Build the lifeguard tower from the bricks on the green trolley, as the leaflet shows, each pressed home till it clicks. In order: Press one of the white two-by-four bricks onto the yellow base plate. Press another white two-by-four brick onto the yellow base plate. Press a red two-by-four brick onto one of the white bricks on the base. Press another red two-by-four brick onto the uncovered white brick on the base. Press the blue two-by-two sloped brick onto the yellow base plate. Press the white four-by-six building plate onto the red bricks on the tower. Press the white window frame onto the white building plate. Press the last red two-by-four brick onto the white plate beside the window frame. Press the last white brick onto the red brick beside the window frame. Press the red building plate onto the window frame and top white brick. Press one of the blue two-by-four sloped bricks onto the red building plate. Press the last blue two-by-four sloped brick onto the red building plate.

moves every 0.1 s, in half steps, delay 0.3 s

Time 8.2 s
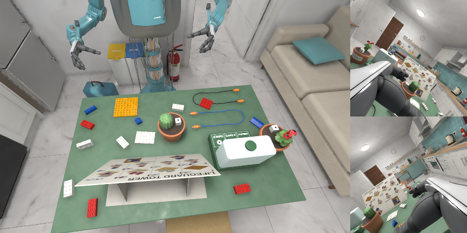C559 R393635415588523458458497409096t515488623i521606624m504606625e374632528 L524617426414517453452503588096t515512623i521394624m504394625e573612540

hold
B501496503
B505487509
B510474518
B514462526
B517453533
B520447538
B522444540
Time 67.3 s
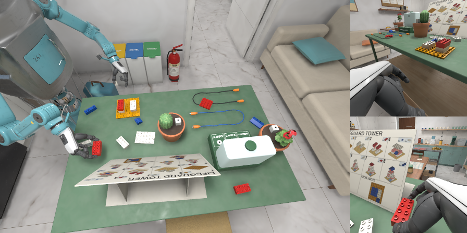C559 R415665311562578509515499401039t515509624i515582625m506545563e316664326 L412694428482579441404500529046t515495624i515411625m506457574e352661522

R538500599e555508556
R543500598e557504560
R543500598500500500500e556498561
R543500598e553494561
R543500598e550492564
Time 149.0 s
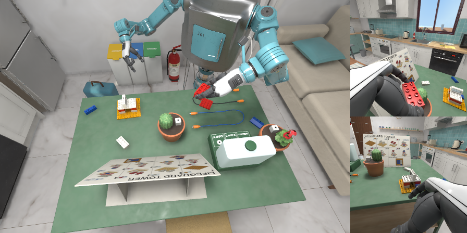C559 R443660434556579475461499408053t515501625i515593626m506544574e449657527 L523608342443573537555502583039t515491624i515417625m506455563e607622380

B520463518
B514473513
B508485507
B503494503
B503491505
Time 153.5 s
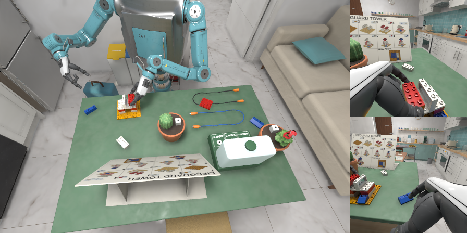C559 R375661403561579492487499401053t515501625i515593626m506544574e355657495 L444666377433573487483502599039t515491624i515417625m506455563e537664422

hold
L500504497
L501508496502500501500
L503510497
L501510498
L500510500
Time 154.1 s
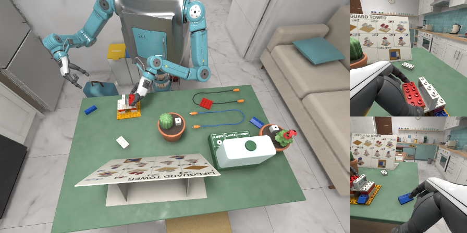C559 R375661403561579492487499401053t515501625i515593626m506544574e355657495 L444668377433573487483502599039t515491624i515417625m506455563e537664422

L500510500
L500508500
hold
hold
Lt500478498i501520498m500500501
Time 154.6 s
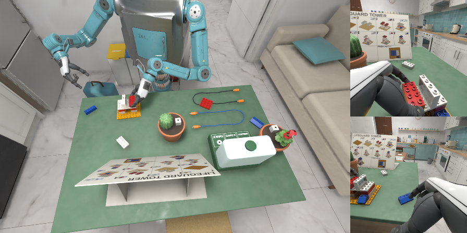C559 R375660403561579492487499401053t515501625i515593626m506544574e355657495 L444670377433573487483501599039t515491624i515417625m506455563e538665423

L499508502t501465493i503532493
L497512500t501462492i503536491
L497514500t502461491i504537490
L497520500m500500499
L496526499
L496526499
L497526500
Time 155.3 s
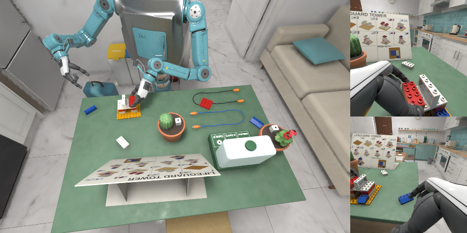C559 R375660403561579492488499401053t515501625i515593626m506544574e355657495 L444670377432572487483502599038t516490624i516418625m506455564e538665423

L500528500
L503528500
L504528501
L507528501
L507528501
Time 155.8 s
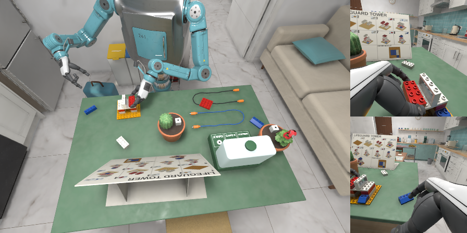C559 R375660403561579492487499401053t515501625i515593626m506544574e355657495 L444671377432572487483502599038t519490624i519418625m506455563e538665424

hold
hold
L502518501t498480497i499520497
L500512500t499500500i500501500
L497508500t500501500i500499500e494496492
L496504499t499501500i500499500
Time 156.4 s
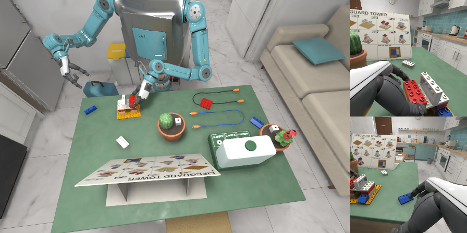C559 R375661403561579492487499401053t515501625i515593626m506544574e355657495 L444672377431571487483502599038t521490624i519418625m506455563e540665425

L496496499t500501500i500499500
L496492499t500502500i500498500
L497488500t498508500i499491500m500501504
L500484500t496508500i497490500m500502507
L500476500t496506500i497494500m500501509
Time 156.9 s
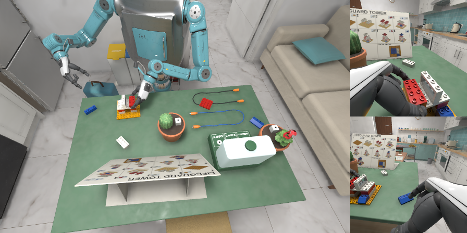C559 R375661403561579492488499401053t515501625i515593626m506544574e355657495 L444672377433573488483501599042t520492624i519415625m506455563e539665424

L500472500t497501500i497499500
L500480500m500499505
Lt499499500
hold
hold
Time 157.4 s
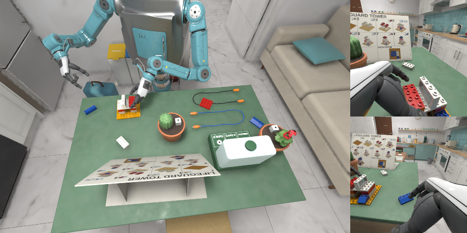C559 R375660403561579492487499401053t515501625i515593626m506544574e355657495 L444667377433573488483501599053t517500624i516406626m506457571e537664422

L500486500
L500472500
L500468500
L500474500
hold
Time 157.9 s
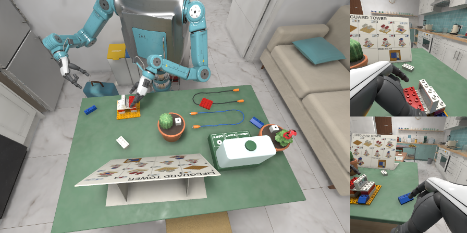C559 R375661403561579492487499401053t515501625i515593626m506544574e355657495 L444664377433573488483501599053t516499624i515407626m506456574e536663421

L499496502
hold
hold
hold
B504502500
B515506500
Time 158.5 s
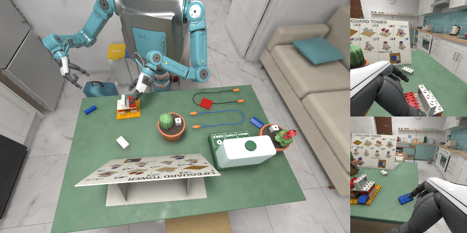C559 R375661403561579492487499401053t515501625i515593626m506544574e355657495 L444660377433573488483501599053t516499624i515407626m506456574e535662419

L501502496 B526510500
B530512500
B523509500
B510504500
hold
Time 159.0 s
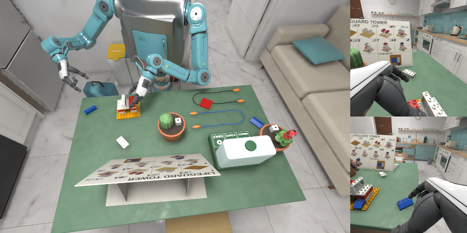C559 R376661395561579492487499401053t515501625i515593626m506544574e356657488 L445660369433573488483501599053t516499624i515407626m506456574e535662413

hold
hold
hold
hold
hold
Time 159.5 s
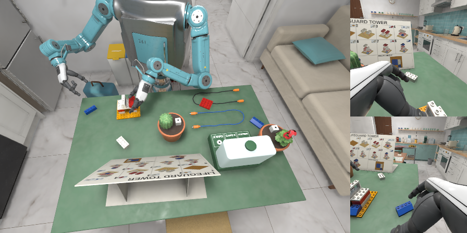C559 R377660391561579492487499401053t515501625i515593626m506544574e357657482 L446660364433573488483501599053t516499624i515407626m506456574e536662406

hold
L501504490500494500500t500501500i500499500
L500506479501486498500
L499510467501478498500
L497510458501474498500
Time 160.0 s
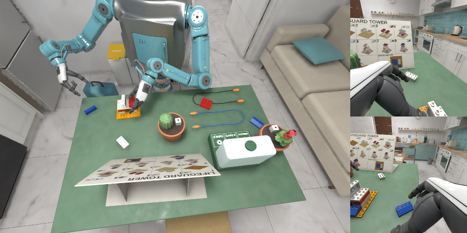C559 R377661390561579492487499401053t515501625i515593626m506544574e357657482 L446660364433573487482501598053t516499624i515407626m506456574e536662407

L498514451501470496500
L499514446501466496500
L499516446501464496500e455490490
L499516446501466496500e455486488
L497516445501466496500e451486489
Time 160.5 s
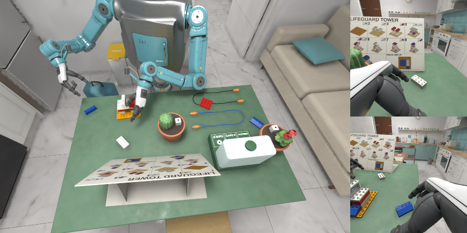C559 R377661390561579492487499401053t515501625i515593626m506544574e357657482 L446663353439575474461500592054t515500624i515406626m506456574e529662406

L496516446500466497500e448484492
L497522452500468497500e454484495
L498528459500474497500
L499532473500484497500
L499530489
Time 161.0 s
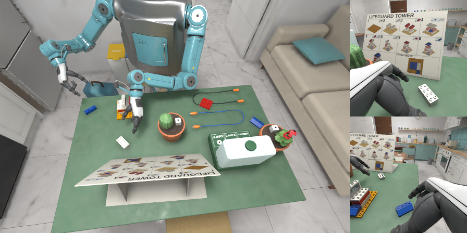C559 R377660390561579492487499401053t515501625i515593626m506544574e357657482 L445668338452577458434501575054t515500624i515406626m506456574e516659403

L501522498500498500500
hold
hold
hold
L491504492t500495500i500504500
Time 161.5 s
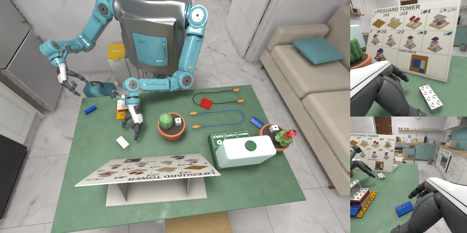C559 R377661390561579492487499401053t515501625i515593626m506544574e357657482 L446675333458578453427501568054t515500624i515406626m506456574e510658404

L482510481
L472516471i500504500e476476485
L471522467t500497500i500502500e476468476
L474526469t500493500i500507500m500500498e479468479
L480526477t500498500i500501500m500500501e483474486
L488522487t500501500m500500501e491482489
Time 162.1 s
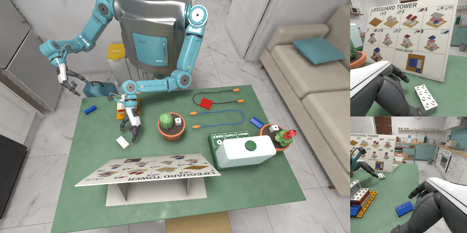C559 R377661390561579492487499401053t515501625i515593626m506544574e357657482 L442677329458578453427502568048t516496624i515410626m506456574e507655402

L494516495e495490493
L498510499e500496497
hold
hold
hold
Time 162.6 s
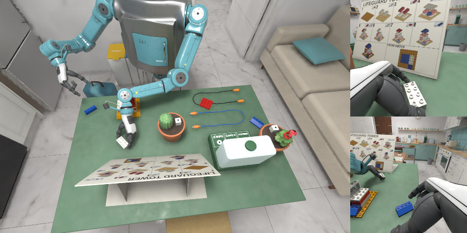C559 R377661390561579492487499401053t515501625i515593626m506544574e357657482 L438683324458578453427502568045t516494624i515412626m506456574e503649399

Lt500495500i500505500
Lt500489500i500510500
Lt500489500i500511500e502494494
Lt500499500i500501500
Lt500495500i501505500m500500498
Lt500490499i501510499m500500497
L500500500
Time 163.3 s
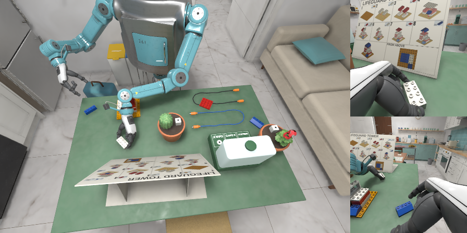C559 R377661390561579492487499401053t515501625i515593626m506544574e357657482 L437683324458578453427502568039t516490625i515416626m506456574e503649398

Lt500488499i500512499m500500497
Lt501487499i501513499m500500497e502494494
Lm500500497
Li501512499m500500497
hold
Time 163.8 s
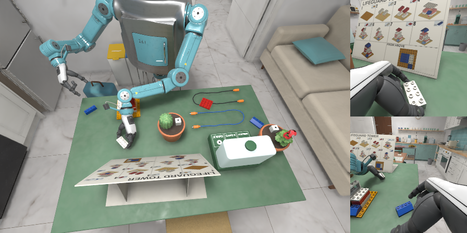C559 R377661390561579492487499401053t515501625i515593626m506544574e357657482 L437683324458578453427501568039t515490624i515416625m506456571e504648398

Lm500500497
L500496500
L500480503m500500497
L502458507500502500500
L504436520500508500500
L505422536502514501500m500499498e537494482
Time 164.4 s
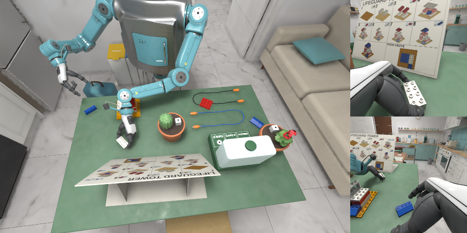C559 R377661390561579492487499401053t515501625i515593626m506544574e357657482 L437683324458578453427502568039t515490624i515417625m506456566e504647397

L508416552502518501500e544494483
L509418566502524501500e544496485
L512432581500530500500e549504492
L512448593501534498500e551508496
L514470600501536498500e551514502
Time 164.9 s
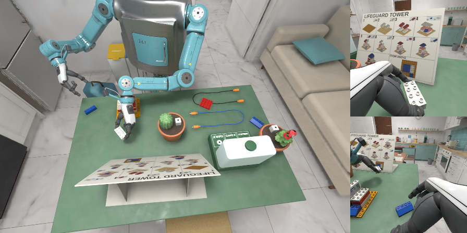C559 R377661390561579492488499401053t515501625i515593626m506544574e357657482 L438666332453577457433501574039t515490624i515417625m506455563e511646394

L515486605501538498500e553520509
L513502607500540500500e552522513
L512512605498540499500e551522518
L511526586498532499500e544522519
L507536562501524498500
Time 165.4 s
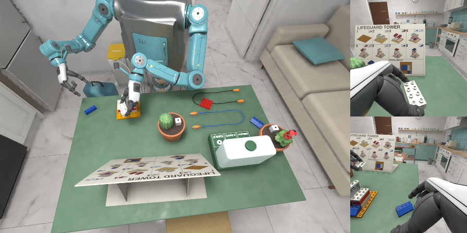C559 R377661390561579492488499401053t515501625i515593626m506544574e357657482 L442654356443577473459501591039t515490624i515417625m506455563e525649393

L502538534503514500500
L501532514
L500518503
L500508500
hold
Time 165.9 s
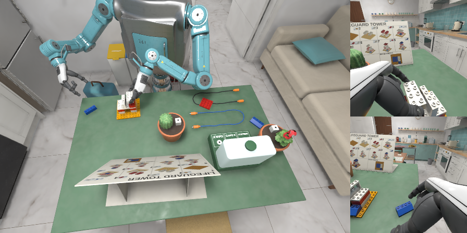C559 R377661390561579492487499401053t515501625i515593626m506544574e357657482 L444661377438577488483502599039t515490624i515417625m506455563e536655399

hold
hold
L500504500
L500508500502502501500
L503510500
L502510501
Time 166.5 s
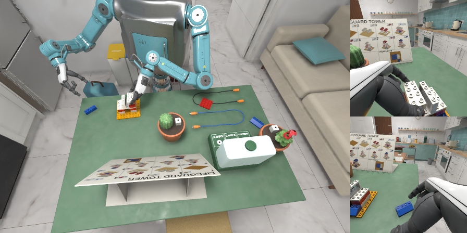C559 R377661390561579492487499401053t515501625i515593626m506544574e357657482 L444663377438578488483501599039t515490624i515417625m506455563e536655399

L500512500
L498512499
hold
L500508500
hold
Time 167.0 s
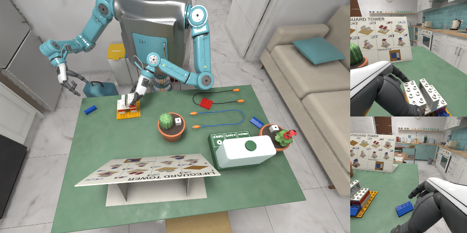C559 R377661390561579492487499401053t515501625i515593626m506544574e357657482 L444665377437577489484501599039t516490624i515417625m506455563e538656400

hold
Lt500478497i501521497m500500501
L498508499t501465493i502533493
L498510499t502462491i503536491
L498514499t502461491i504537491
L497518497m500500499
L496522499501498498500i503538491
L496524499
L496526499
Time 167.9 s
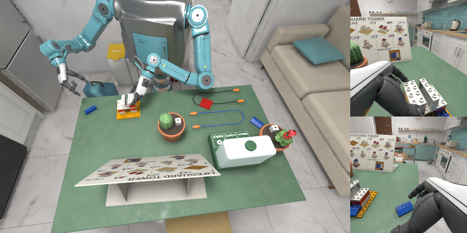C559 R377660391561579492487499401053t515501625i515593626m506544574e357657482 L444665377437577489484501599038t517489624i516417625m506455564e538657401

L501526498
L506526500
L507526501
L509526502
L510524501
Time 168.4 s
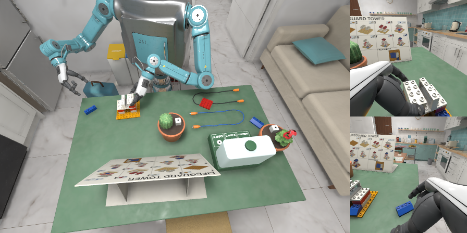C559 R377660391561579492487499401053t515501625i515593626m506544574e357657482 L444666377436576488484502599038t518489624i515417625m506455563e538657401

Le506498500
hold
hold
L503516500t498471495i503529495
L500512500t499490499i501510499
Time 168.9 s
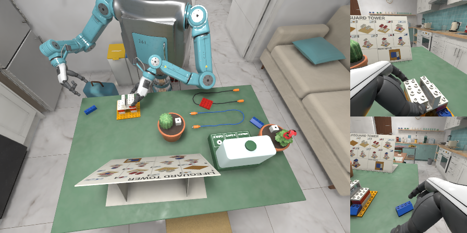C559 R377661391561579492487499401053t515501625i515593626m506544574e357657482 L445667377436576489485502599037t521489624i515417625m506455563e540657402

L497508500t500501500i500499500
L496504499t500501500i499499500
L496500499t500502500i499499500
L496494499t500502500i500498500
L497488500t499506500i500495500m500500502
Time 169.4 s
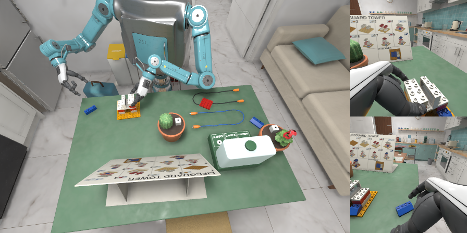C559 R377661390561579492488499401053t515501625i515593626m506544574e357657482 L445667377437577489484501599039t522490624i516416625m506455563e539657401

L500484500t496510500i500490500m500501506
L500476500t495507500i499493500m500502507
L500472500i500497500m500501508
L500480500t497500500i500501500m500500506
hold
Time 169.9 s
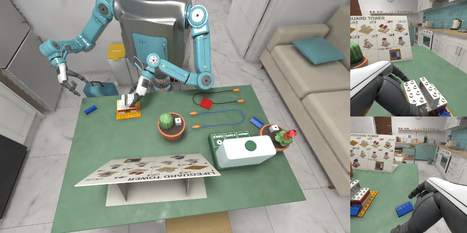C559 R377660390561579492487499401053t515501625i515593626m506544574e357657482 L444666377437577489483501599049t520496624i515410625m506456565e538656400

Lm500500502
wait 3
Lt500503500i500496500
Lt500507500i500492500
Lt500511499i500489499
Lt500510498i500492498
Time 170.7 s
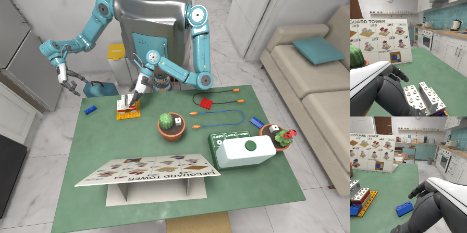C559 R377661390561579492487499401053t515501625i515593626m506544574e357657482 L444662377437577489483501599053t515500624i515407625m506457574e536655399

Lt500506499
hold
hold
hold
L500496500t500497501i500499500
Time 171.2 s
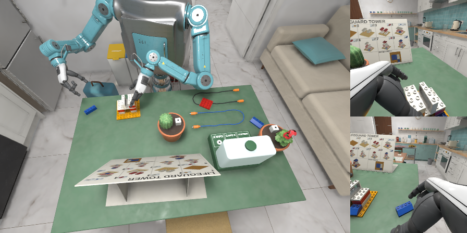C559 R377661390561579492487499401053t515501625i515593626m506544574e357657482 L444662377437577489483501599069t515512623i515398625m506457574e536655399

L500480500t500489501i500505500
L507460498500502500500t500485501i500511500
L532452493501506496500t500486498i500511498e520468477
L561454484501510490500t500489493i500511491
L585466478500514487500t500494494i500505494
L600482476500516487500t500497494i500503494
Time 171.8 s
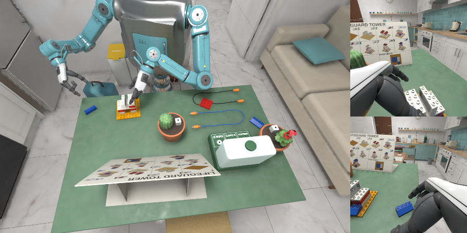C559 R377661390561579492487499401053t515501625i515593626m506544574e357657482 L445656377437577490485501599053t515500624i515407626m506457574e535654398

L606494475502518486500t500499500i500502498e625454523
L609498475500518484500t502500499i500501498e626444535
L609498475500518484500t499499499e620438545
L607498477500518484500e613434556
L608498482500518484500t499499498i500499500
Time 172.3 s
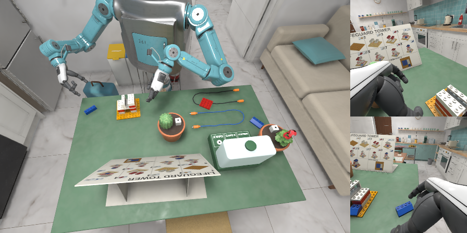C559 R377660390561579492487499401053t515501625i515593626m506544574e357657482 L470650371446584498498501600040t515492618i515416617m506457574e559643398

L609498491499518486500t500500499
L608498503499518486500
L607500513497518485500
L607500523497518485500
L606500531497518485500
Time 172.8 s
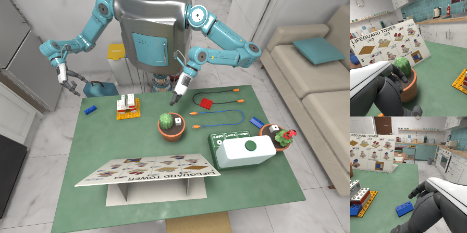C559 R377661390561579492487499401053t515501625i515593626m506544574e357657482 L499650367459591505515501599039t515490616i515416617m506457574e588625413

L604498532496518486500e515362602
L603500534496518486500e497382595
L604504532496516486500e489408589
L602514532496516486500e488446575
L589540529496516489500e497484550
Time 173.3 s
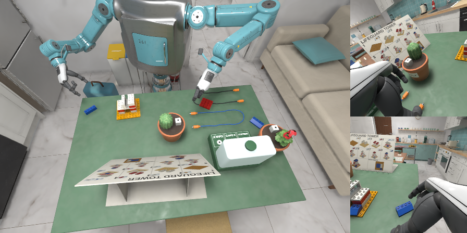C559 R377661390561579492487499401053t515501625i515593626m506544574e357657482 L528650374473596508532501595040t515491616i515416617m506457574e601591439

L570568523498514490500
L542582515499508492500
L518580507
L506564502
L502546501
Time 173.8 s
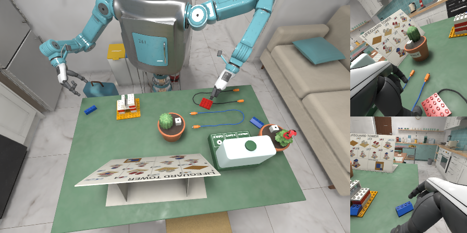C559 R377660390561579492487499401053t515501625i515593626m506544574e357657482 L551661382483598508543500590040t515491616i515416617m506457574e599579456

L499524502
L500508500
hold
hold
L490510505t500502503i500497504
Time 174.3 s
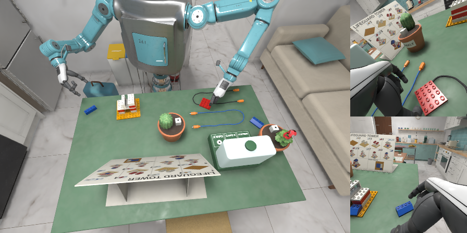C559 R377661390561579492487499401053t515501625i515593626m506544574e357657482 L552673382485598508544500590040t515491616i515416617m506457574e600583449

L481522510500502500500t500502504
L474534515
L471542515
L477542512t500501501
L486536507
L495526503
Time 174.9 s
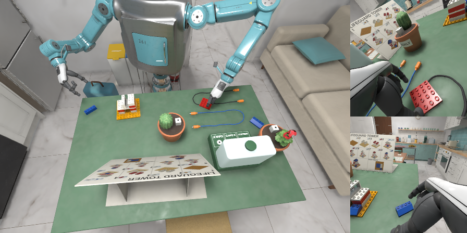C559 R377661390561579492487499401053t515501625i515593626m506544574e357657482 L548679385485598508545500589043t515493620i515412621m506457574e601588447

L499518502
hold
hold
hold
hold
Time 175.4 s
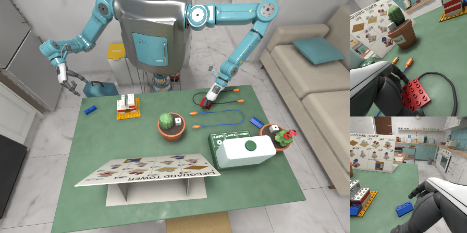C559 R377660391561579492488499401053t515501625i515593626m506544574e357657482 L545685386485599508545500589044t515494620i515412621m506457574e602594445

L503510500t501498498i500503496
L503512500t501493490i500509487
L501514498t502489491i501508494
Lt500494499i500504501m500500499
L501504498i500501506m500500498
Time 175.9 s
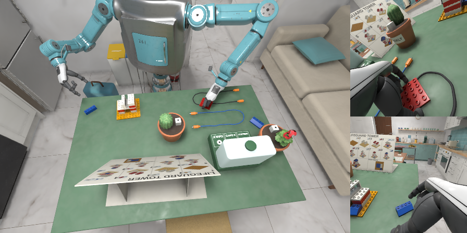C559 R377661391561579492487499401053t515501625i515593626m506544574e357657482 L545686386486599509545499589042t514493619i515415619m506457574e602594445

Lt498499504m500500497
L503508500t499498502i500501502
Lt500498501m500500498
hold
Lt500497499i501503498
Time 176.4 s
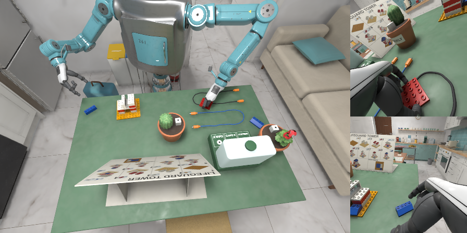C559 R377661391561579492487499401053t515501625i515593626m506544574e357657482 L545686386485599508545500589035t516488616i515419617m507457571e602594445

hold
hold
hold
L499492502
L492476501500502500500
L471464496500508500500t500497499
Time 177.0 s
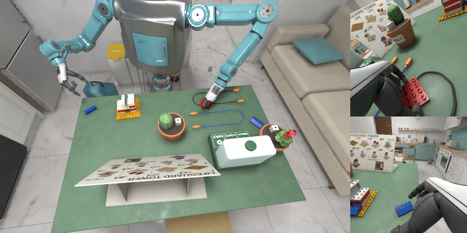C559 R377661391561579492487499401053t515501625i515593626m506544574e357657482 L545686386485599508545500589035t516488614i516419615m507457570e602594445

L446464495502514501500t500496499i500503499m500500499
L427468493500518503500t500495499i500504499
L420474492499522502500i500505499m500499498
L414478492500522500500t500494499i500506499
L414480492502522501500t500493499i500507499m500500498
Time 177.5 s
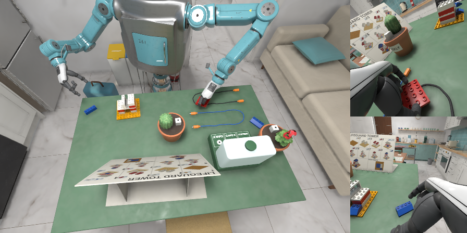C559 R377660390561579492487499401053t515501625i515593626m506544574e357657482 L537679385485598510551499586034t516487614i516420615m507457570e602593444

L414480492500522503500t500492498i501508498m500500498
L414480492500522503500t500491499
L413480491502522501500i501509498
L413480491502522501500t500490498i501510497m500500499
L414480492500522500500t500489498i501511497m500500498e451550426
